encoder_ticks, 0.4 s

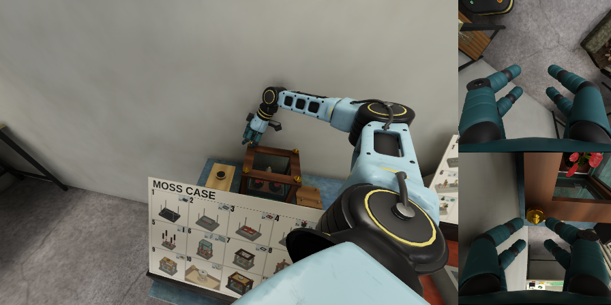R joints 91 79 -101 80 106 -65 -136, 510 -474 220, 26 23 -94, -68 74 -1, 28, tips 18 -22 131, 19 22 131, -19 22 131, -19 -22 131. L joints 125 76 -123 103 -82 88 109, 445 392 297, 0 0 -100, 10 100 0, 36, tips 19 26 131, 19 -26 131, -19 -26 131, -19 26 131. Torso joints 794. Base. Head -39 44. Camera 118 -52 698, 56 -45 -70, -62 -78 0
3083,2948,902,2958,3257,1304,498,28,18,-22,131,19,22,131,-19,22,131,-19,-22,131,3467,2912,647,3224,1113,3055,3293,36,19,26,131,19,-26,131,-19,-26,131,-19,26,131,794,0,0,2048,1608,2549

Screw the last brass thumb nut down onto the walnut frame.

3085,2947,899,2958,3258,1304,493,26,18,-20,131,19,20,131,-19,20,131,-19,-19,131,3467,2912,647,3224,1113,3055,3293,36,19,26,131,19,-26,131,-19,-26,131,-19,25,131,794,0,0,2048,1609,2549
